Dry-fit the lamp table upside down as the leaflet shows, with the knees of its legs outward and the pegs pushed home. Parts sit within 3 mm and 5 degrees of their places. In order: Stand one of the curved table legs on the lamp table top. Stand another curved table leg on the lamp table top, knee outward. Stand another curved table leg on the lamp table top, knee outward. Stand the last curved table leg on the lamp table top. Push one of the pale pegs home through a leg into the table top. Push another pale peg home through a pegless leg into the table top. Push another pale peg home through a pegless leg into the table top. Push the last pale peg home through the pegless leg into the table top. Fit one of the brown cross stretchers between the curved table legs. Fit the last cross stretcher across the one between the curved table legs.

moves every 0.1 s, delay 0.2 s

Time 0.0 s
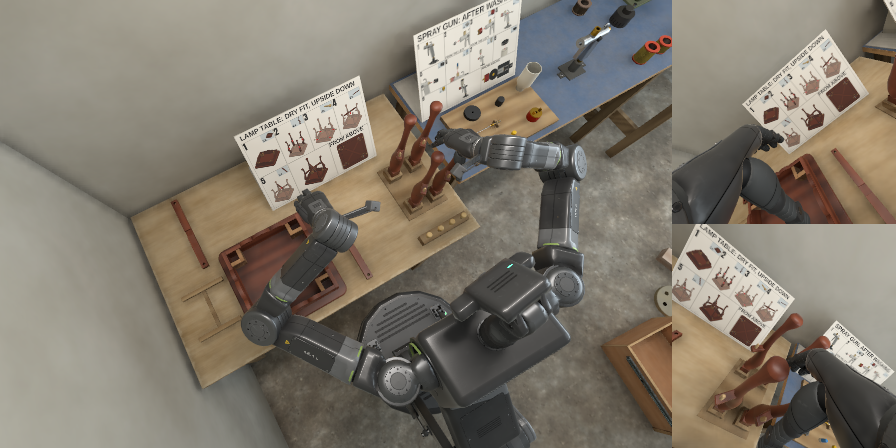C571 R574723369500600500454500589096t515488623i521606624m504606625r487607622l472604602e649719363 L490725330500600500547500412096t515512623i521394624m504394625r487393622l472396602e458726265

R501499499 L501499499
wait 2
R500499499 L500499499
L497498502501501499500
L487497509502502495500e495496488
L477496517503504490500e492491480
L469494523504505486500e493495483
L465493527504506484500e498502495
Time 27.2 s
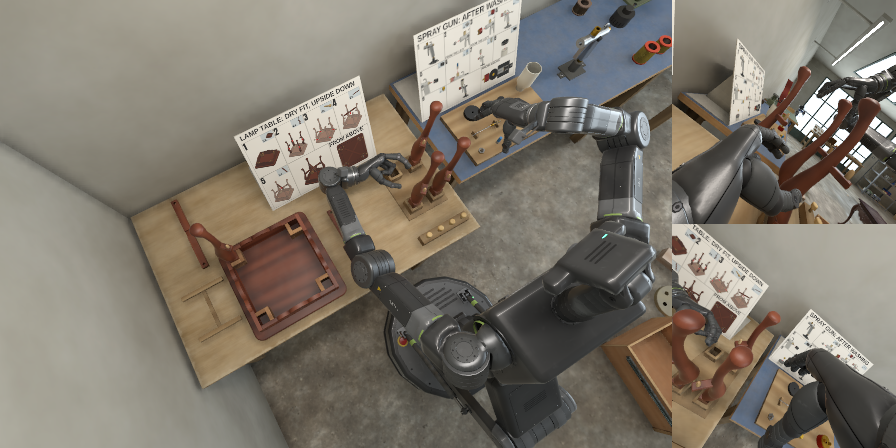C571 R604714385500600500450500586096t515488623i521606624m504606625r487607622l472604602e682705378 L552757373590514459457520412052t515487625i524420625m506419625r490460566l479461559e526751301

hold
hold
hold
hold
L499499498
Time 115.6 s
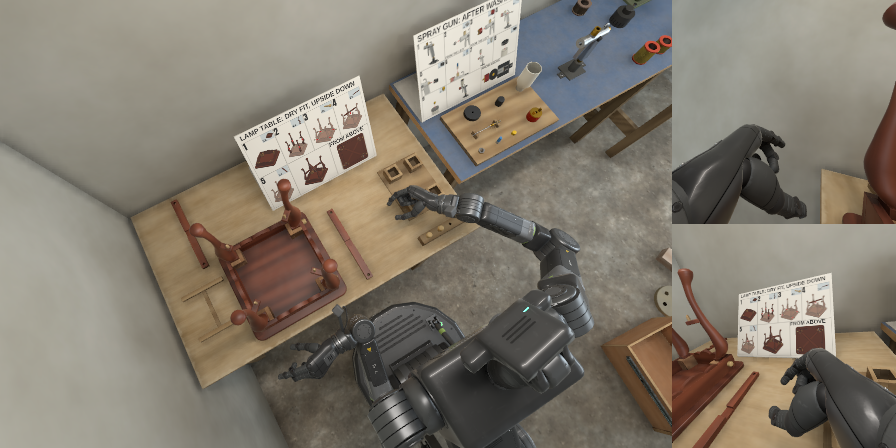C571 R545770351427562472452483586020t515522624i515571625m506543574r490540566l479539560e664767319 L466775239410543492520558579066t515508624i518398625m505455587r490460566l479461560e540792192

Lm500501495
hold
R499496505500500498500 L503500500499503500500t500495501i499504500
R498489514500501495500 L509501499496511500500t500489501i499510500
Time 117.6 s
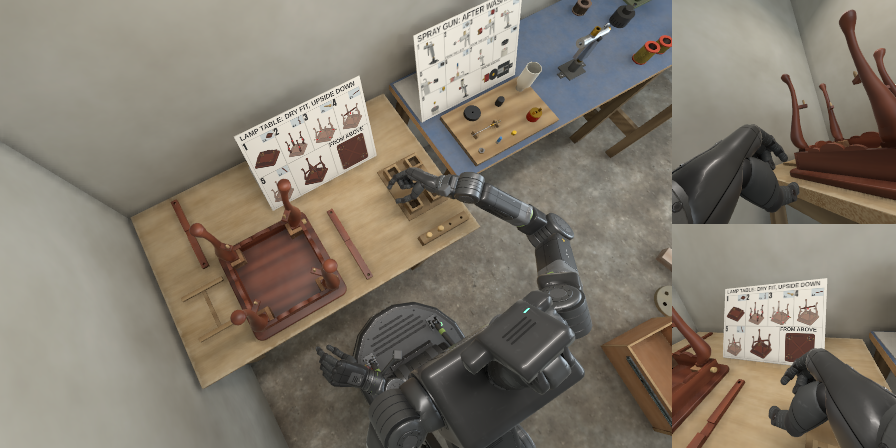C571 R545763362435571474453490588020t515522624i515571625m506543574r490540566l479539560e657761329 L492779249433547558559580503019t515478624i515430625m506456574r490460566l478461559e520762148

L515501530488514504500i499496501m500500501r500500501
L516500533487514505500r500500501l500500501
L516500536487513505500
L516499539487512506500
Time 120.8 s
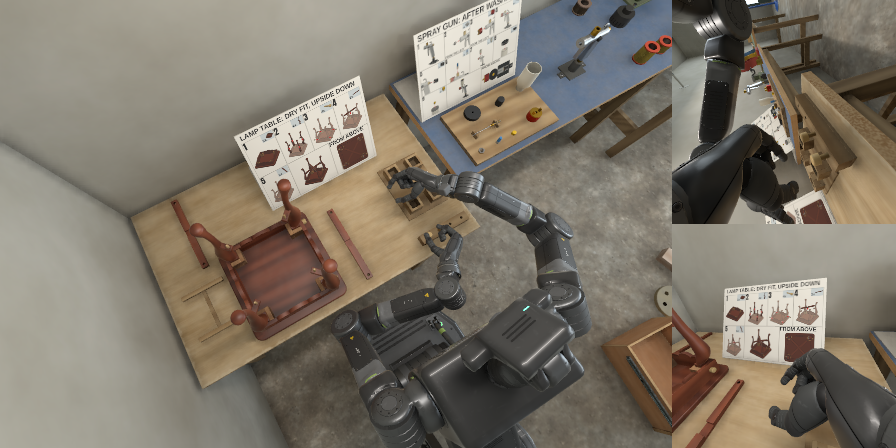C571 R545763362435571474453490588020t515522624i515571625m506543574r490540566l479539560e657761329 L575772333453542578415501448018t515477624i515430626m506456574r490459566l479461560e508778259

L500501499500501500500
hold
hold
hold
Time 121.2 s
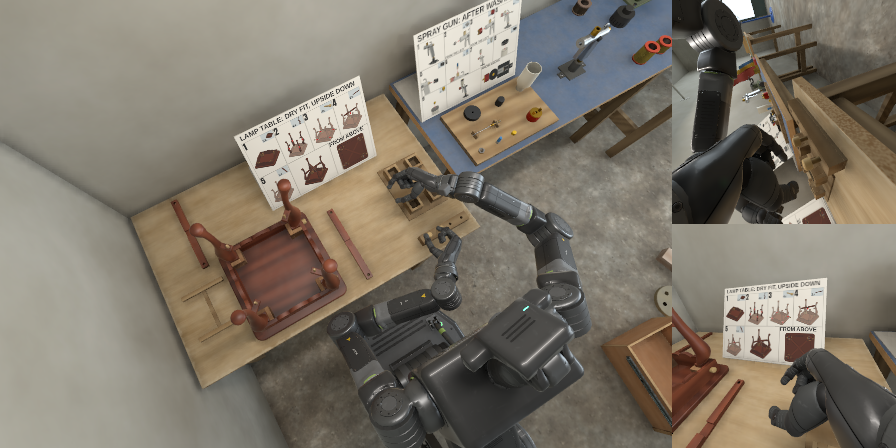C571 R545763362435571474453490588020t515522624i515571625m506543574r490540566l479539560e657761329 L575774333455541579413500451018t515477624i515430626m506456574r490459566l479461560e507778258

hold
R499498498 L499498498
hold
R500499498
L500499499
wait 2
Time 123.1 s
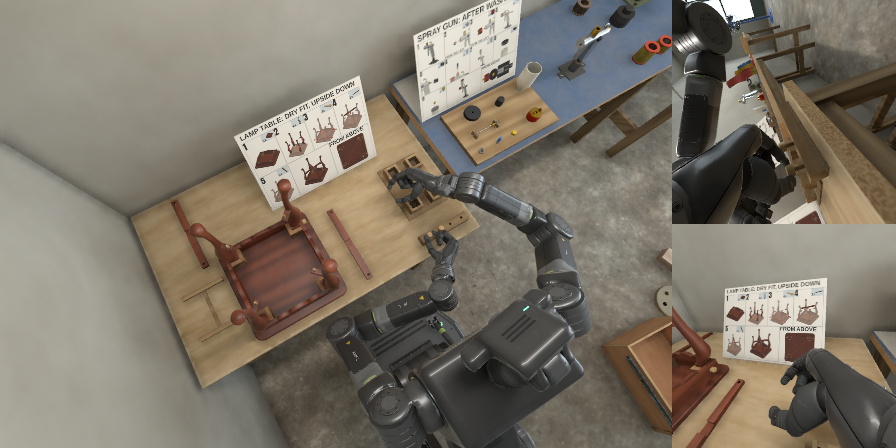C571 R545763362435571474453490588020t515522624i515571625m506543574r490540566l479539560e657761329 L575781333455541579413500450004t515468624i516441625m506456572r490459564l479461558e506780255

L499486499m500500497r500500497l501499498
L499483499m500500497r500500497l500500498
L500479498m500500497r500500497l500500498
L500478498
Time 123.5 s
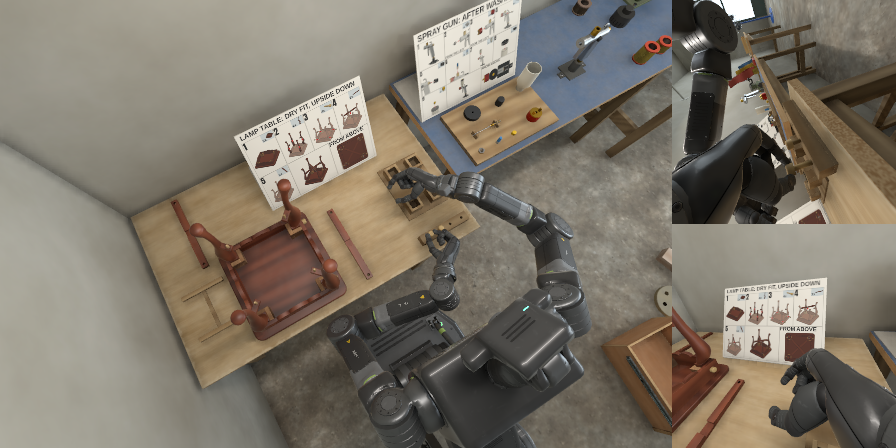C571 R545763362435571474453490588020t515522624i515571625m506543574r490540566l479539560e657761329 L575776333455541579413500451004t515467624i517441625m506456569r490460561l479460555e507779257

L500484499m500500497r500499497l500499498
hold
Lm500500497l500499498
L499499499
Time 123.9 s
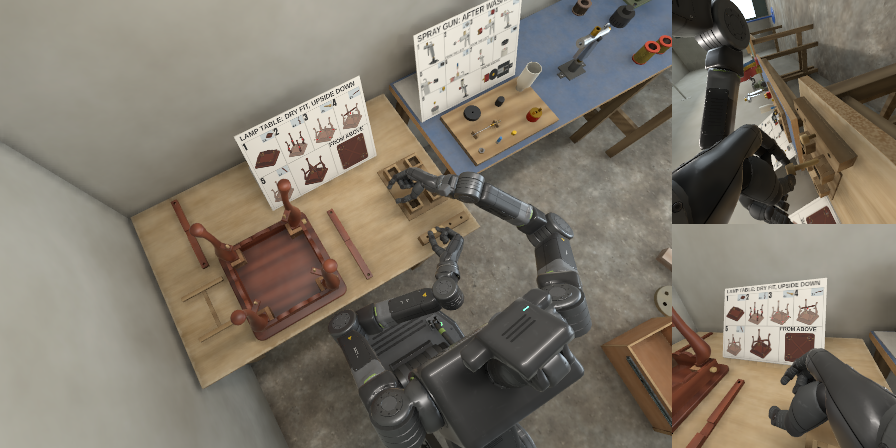C571 R545763362435571474453490588020t515522624i515571625m506543574r490540566l479539560e657761329 L575770333455541579413500451004t515467624i517441625m506456565r490459557l479460553e508777260

L498498499t503484495m500499498r499499499l500499499
L489489497501501499500e487494501
L477479495502503497500
L467470494503504496500
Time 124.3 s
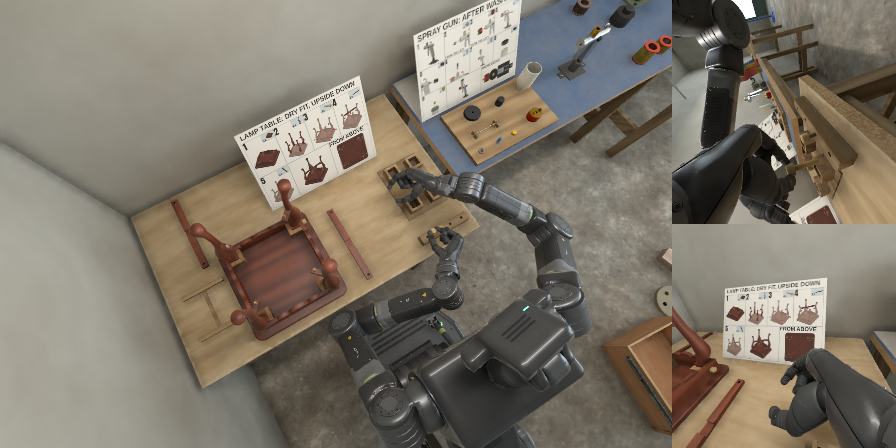C571 R545763362435571474453490588020t515522624i515571625m506543574r490540566l479539560e657761329 L573768333456541580413501451004t515467624i517441625m506455563r490458556l478458551e506776260

L462465494503504495500
L460462494502504495500
L460462493502505495500
L460462492502505495500
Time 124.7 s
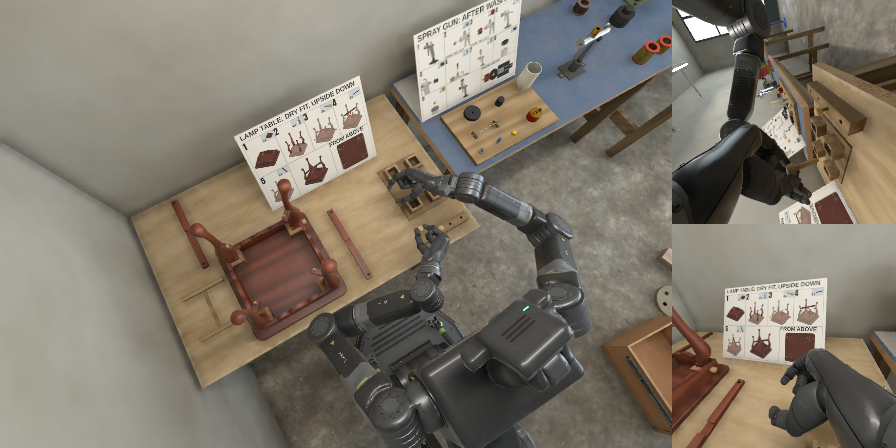C571 R545763362435571474453490588020t515522624i515571625m506543574r490540566l479539560e657761329 L558754331464541584410509457004t516467624i517441625m506455563r490458556l478458551e489770256

L460462492502504495500
L461462493501503495500
L460462493500503495500
L461461492500504495500
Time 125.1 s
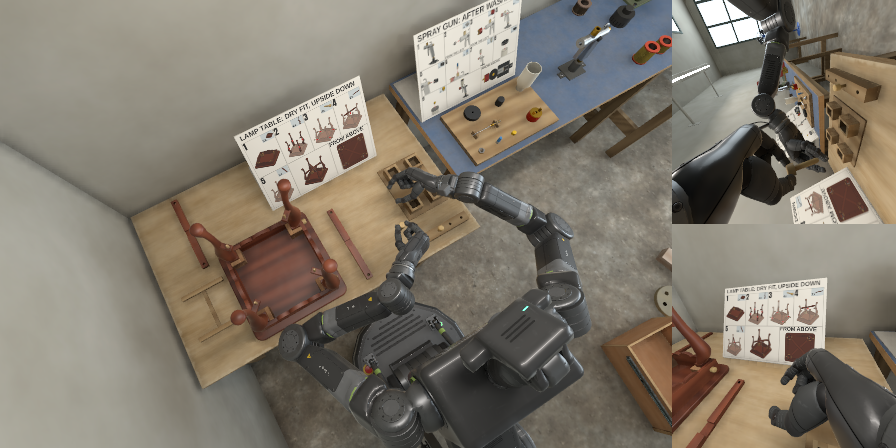C571 R545763362435571474453490588020t515522624i515571625m506543574r490540566l479539560e657761329 L541738328472542587409516463004t516467624i517441625m506455563r490458556l478458551e471758249

L461460491499504495500
L462460491498503495500
L463460491498503496500
L463460490497502496500
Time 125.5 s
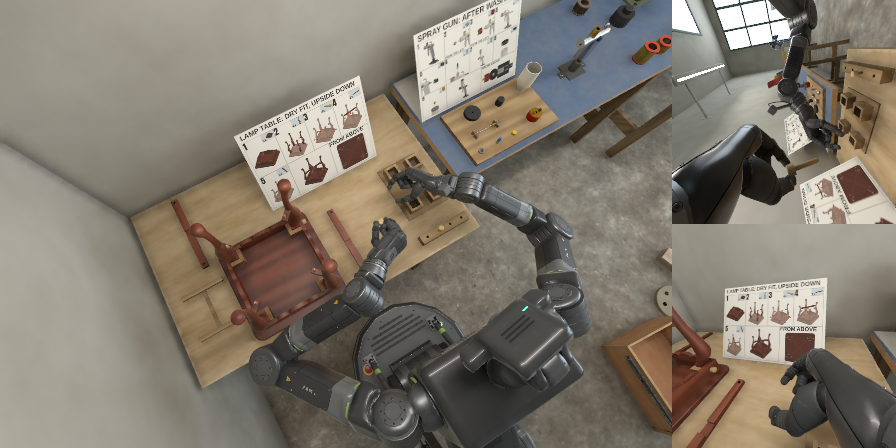C571 R545763362435571474453490588020t515522624i515571625m506543574r490540566l479539560e657761329 L525722325480545587408523468004t516467624i517441625m506455563r490458556l478458551e457742236

L464459490496502496500
L466459490495502497500t503483494i502515495r500499499
L466458489494502497500
L467458488494502497500
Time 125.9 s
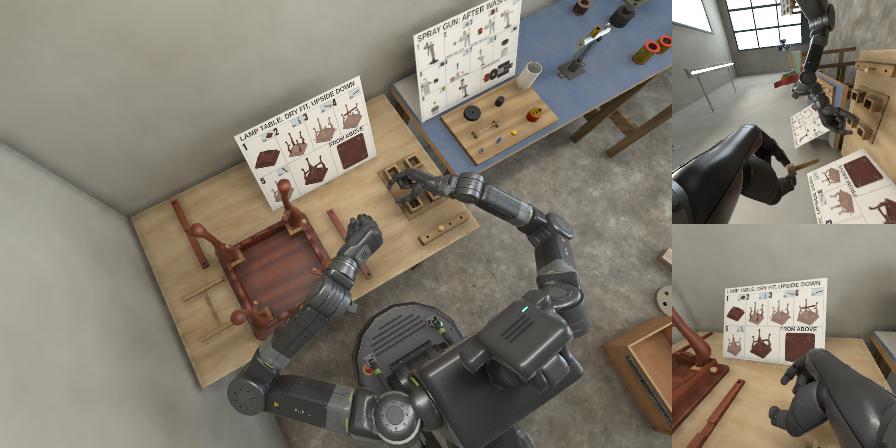C571 R545763362435571474453490588020t515522624i515571625m506543574r490540566l479539560e657761329 L509704321485550585408526469004t516467624i517441625m506455563r490458556l478458551e451728226

L467457487494502498500
R500498499 L467458486494501498500
L468458486493501498500
L468458485493501498500
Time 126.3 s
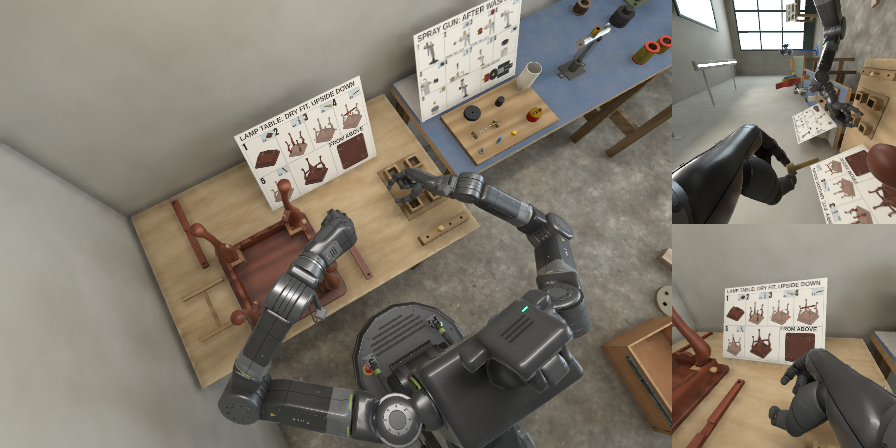C571 R545763362435571474453490588020t515522624i515571625m506543574r490540566l479539560e657761329 L494687315490558581409526469004t517466624i517440626m506455563r490457556l478458551e450718225

L467459485494501497500
L466460484495502497500
L466461483495502497500
L465462481496502496500
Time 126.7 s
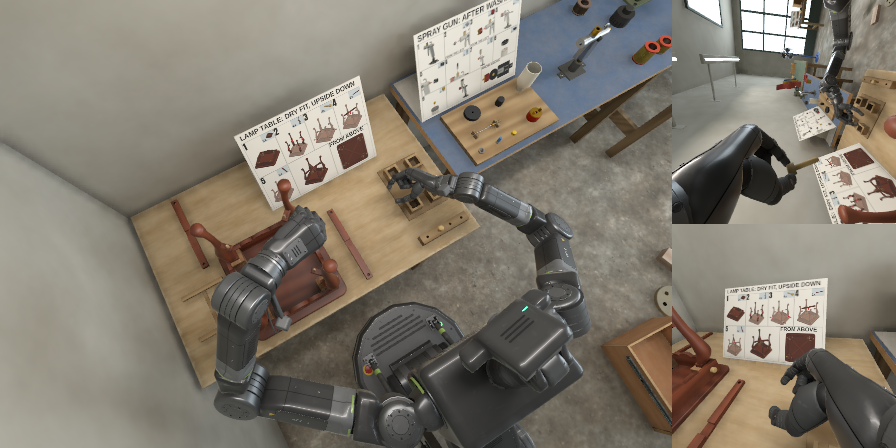C571 R545763362435571474453490588020t515522624i515571625m506543574r490540566l479539560e657761329 L480670309494565575409528469004t517466624i517440626m506455563r490457556l478458551e450708229

L464465480498502495500e504472500
L462467477501503494500e504476499
L461470475503503493500e505478499
L459477474504502491500
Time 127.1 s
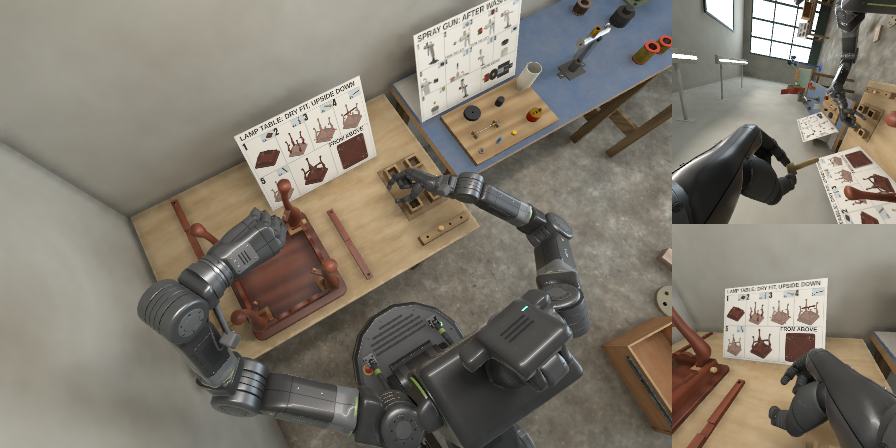C571 R545763362435571474453490588020t515522624i515571625m506543574r490540566l479539560e657761329 L464655300503568574410534473004t517466624i517440626m506455563r490457556l478458551e452696230

L458486474505501489500
L461506481505497487500
L467527490504491487500
L473542498502487488500
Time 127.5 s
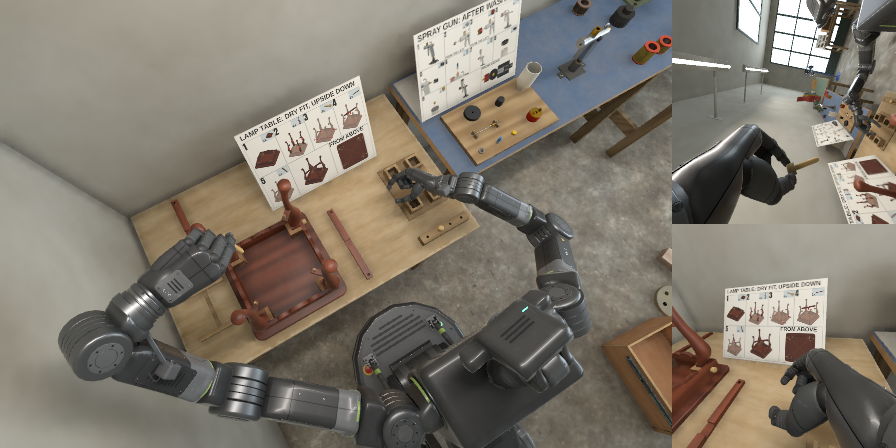C571 R545763362435571474453490588020t515522624i515571625m506543574r490540566l479539560e657761329 L447650290515561578417550477004t517466624i517440626m506455563r490457556l478458551e452694227

L479548501500486490500e492550462
L483549503499486491500e497543457
L484548504500486491500
L482548505500485490500
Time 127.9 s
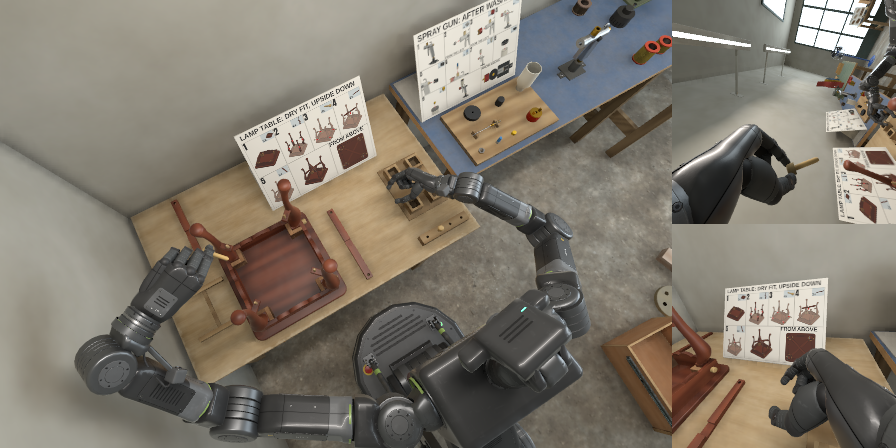C571 R544763362435571474453490588020t515522624i515571625m506543574r490540566l479539560e657761329 L436670291508558581432563462004t517466624i517440626m506455563r490457556l478458551e448714212

L479547505499485491500t501485495i501517494
L477546505497485491500
L476546506496484491500e508507470
L475544507496484491500e507502475
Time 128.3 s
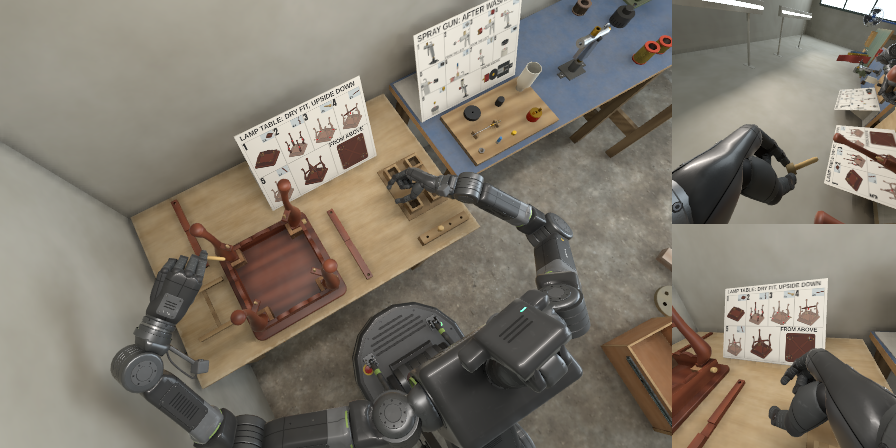C571 R545763362435571474453490588020t515522624i515571625m506543574r490540566l479539560e657761329 L426690293498559581451570448004t517466624i516440626m506455563r490457556l478458551e451724196

L474543507495485491500
L473543507495485490500
L473542507494485490500
L474543507494485490500
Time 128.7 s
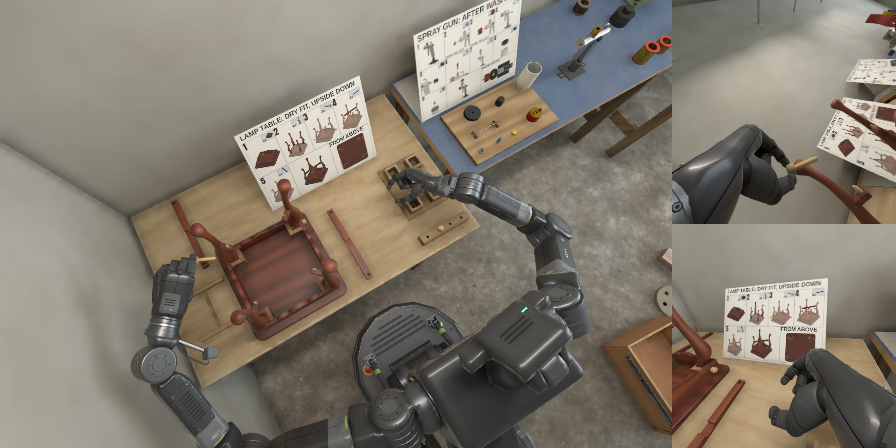C571 R545763362435571474453490588020t515522624i515571625m506543574r490540566l479539560e657761329 L414710296489565575475571435004t517466624i516440626m506455563r490457556l478458551e453726189

L475543507494486489500
L477545506495488489500
L479546506496489489500e500509507
L484548505496490488500
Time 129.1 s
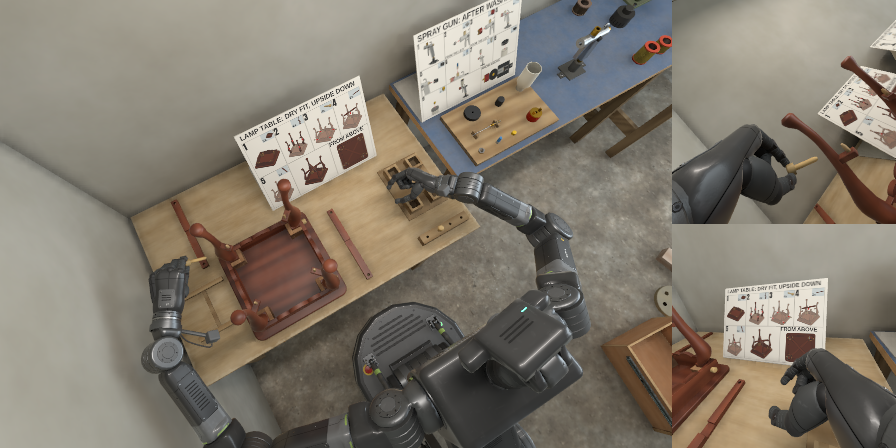C571 R545763362435571474453490588020t515522624i515571625m506543574r490540566l479539560e657761329 L402730299487573567501567426004t517466624i516440626m506455563r490457556l478458551e453730191

L487548504497491488500
L491551504498492488500
L494552504498494489500
L497552503499495489500
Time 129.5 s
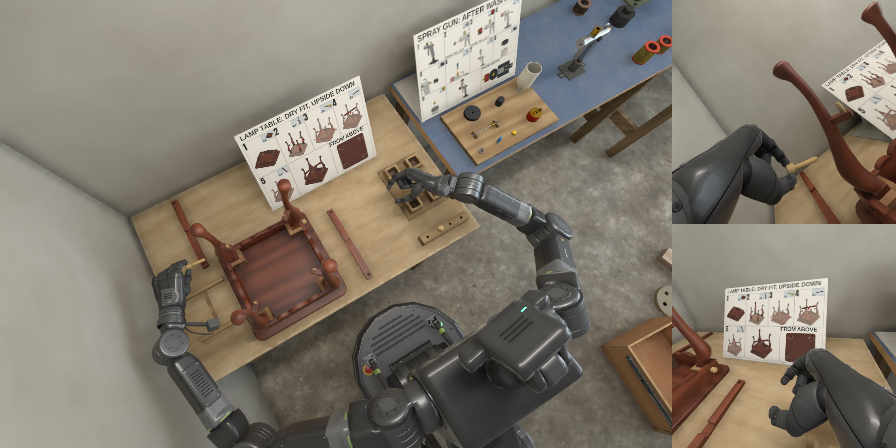C571 R544763362435571474453490588020t515522624i515571625m506543574r490540566l479539560e657761329 L396752301493578562523562425004t517466624i516440626m506455563r490457556l478458551e454736195

L500550503500495488500t500485495
L503546503500496488500e505518512
L504539503500497489500
L507529504501498490500
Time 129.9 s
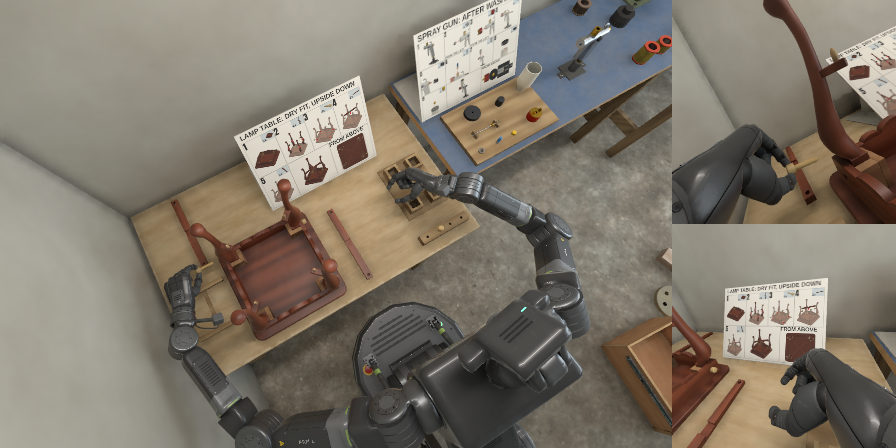C571 R544763362435571474453490588020t515522624i515571625m506543574r490540566l479539560e657761329 L396775302503579561539555426004t516466624i516440626m506455563r490457556l478458551e456746200

L510519505501498491500
L508507503500499494500
L505501501
hold
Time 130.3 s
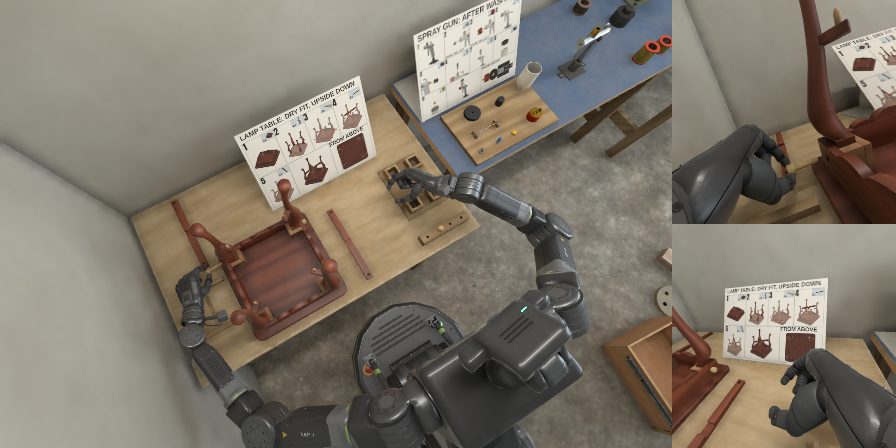C571 R545763362435571474453490588020t515522624i515571625m506543574r490540566l479539560e657761329 L399784304512578562548550428004t516466624i516440626m506455563r490457556l478458551e458750203

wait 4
L502498500
hold
hold
hold
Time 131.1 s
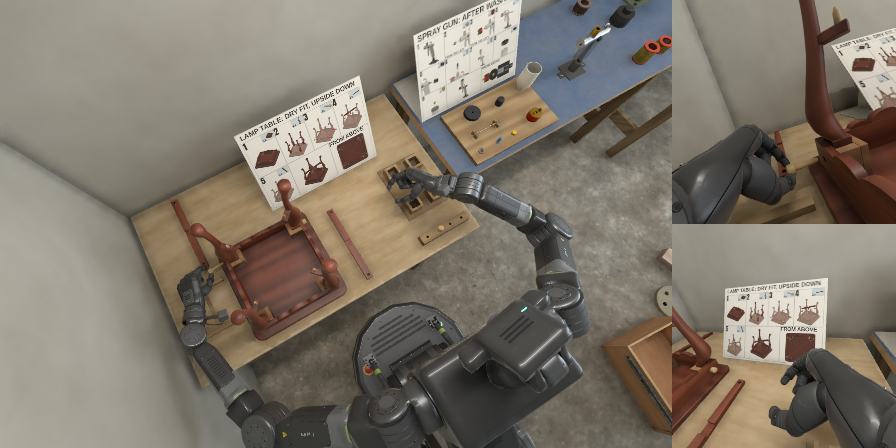C571 R545763362435571474453490588020t515522624i515571625m506543574r490540566l479539560e657761329 L399784304512578562548550428004t516466624i516440626m506455563r490457556l478458551e458750203

L502498500
L503498501500502501500
L504498501500503501500
L504498501499503501500
L504498501499503501500
L504498501t499485495i503517493
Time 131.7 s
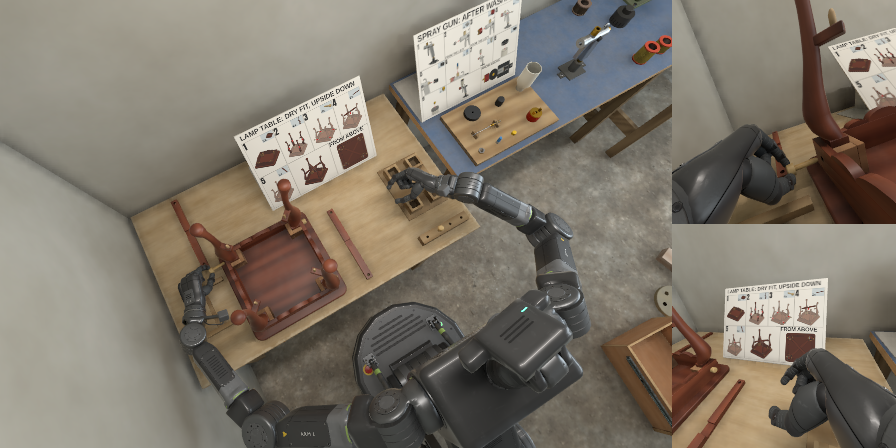C571 R544763362435571474453490588020t515522624i515571625m506543574r490540566l479539560e657761329 L400784305513578561545550426004t516466624i516440626m506455563r490457556l478458551e458750203

L504498501
L504498501
L504498502
L504499502t503484495i503516494
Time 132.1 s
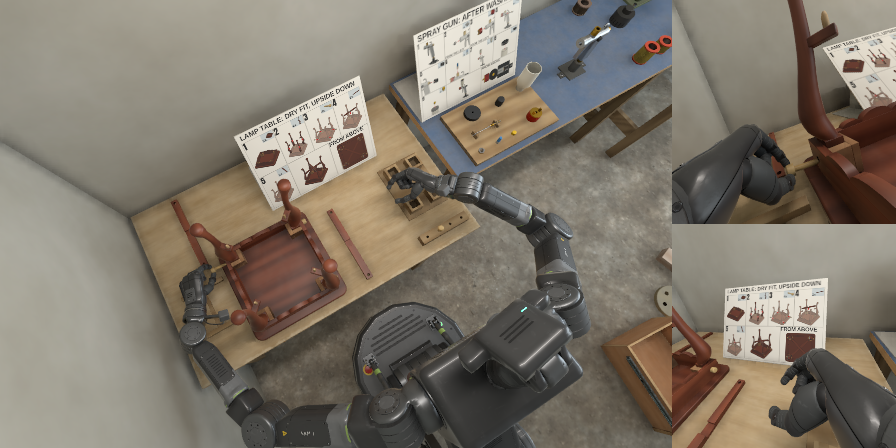C571 R544763362435571474453490588020t515522624i515571625m506543574r490540566l479539560e657761329 L401784305514579560543550425004t514467624i516441625m506455563r490457556l478458551e458750203

L505499502
L501498500
hold
L502499500
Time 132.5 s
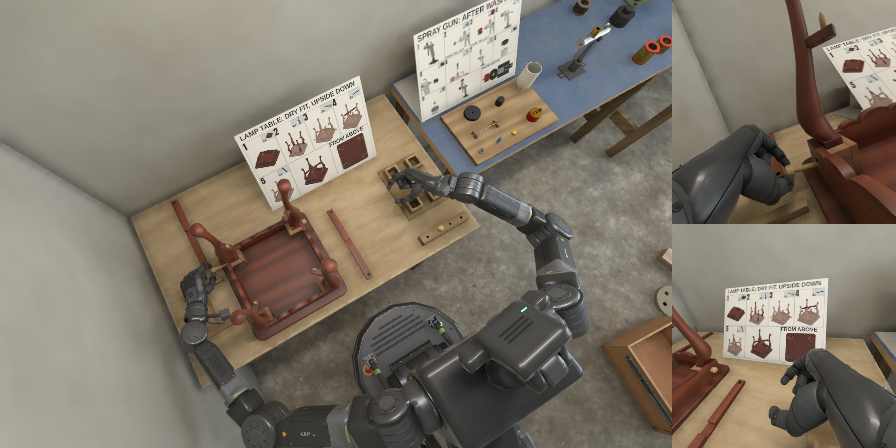C571 R544763362435571474453490588020t515522624i515571625m506543574r490540566l479539560e657761329 L402784305513579560544550425004t513466624i516441625m506455563r490457556l478458551e458750203

hold
hold
hold
Lt504484495
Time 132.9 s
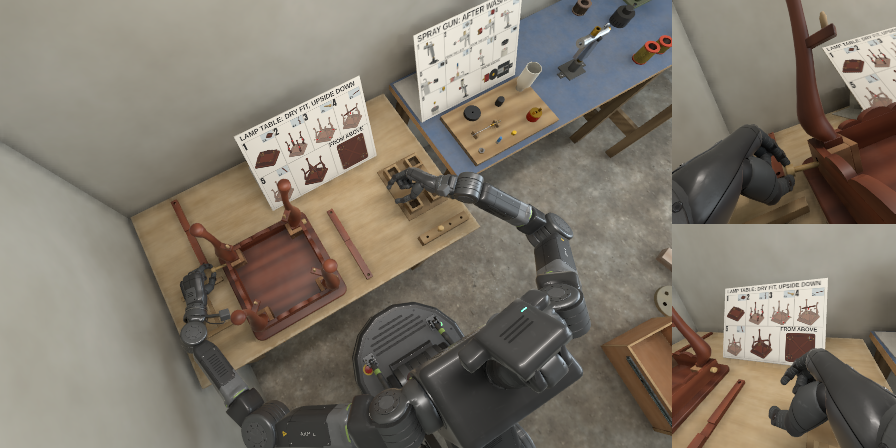C571 R544763362435571474453490588020t515522624i515571625m506543574r490540566l479539560e657761329 L402784305514579560543550425004t513467624i516441625m506455563r490457556l478458551e458750203

L501499499
L499499498
L498498498
L497498498
L498498498
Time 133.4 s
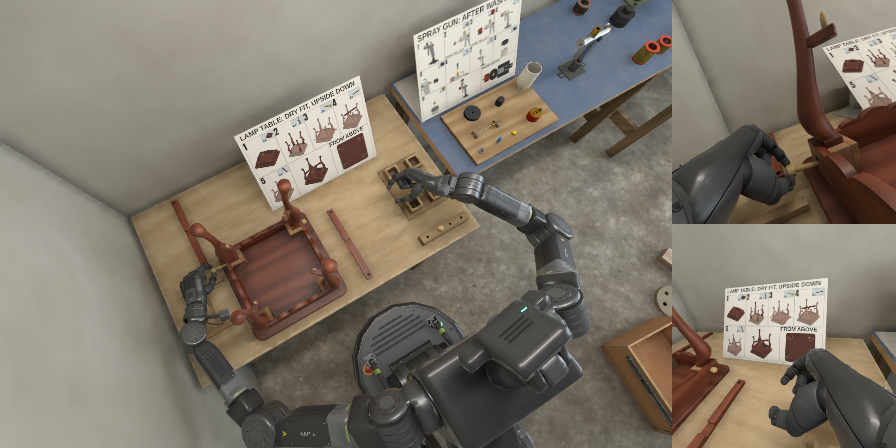C571 R545763362435571474453490588020t515522624i515571625m506543574r490540566l479539560e657761329 L401784305514579560543550425004t515467624i516441625m506455563r490457556l478458551e458750204

hold
hold
hold
Lt504484495
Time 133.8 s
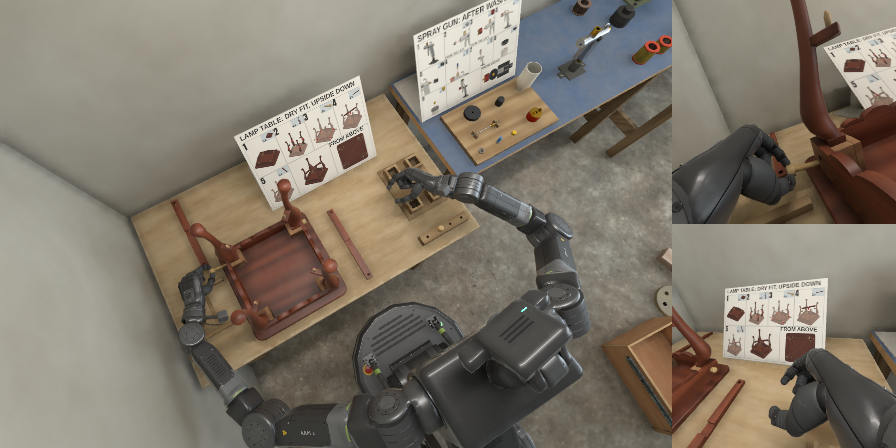C571 R545763362435571474453490588020t515522624i515571625m506543574r490540566l479539560e657761329 L400784305514579560543550425004t515467624i516441625m506455563r490457556l478458551e458750204

L501498499501498499500
L501498499502496498500
L502498499502496498500
L502498500501497498500
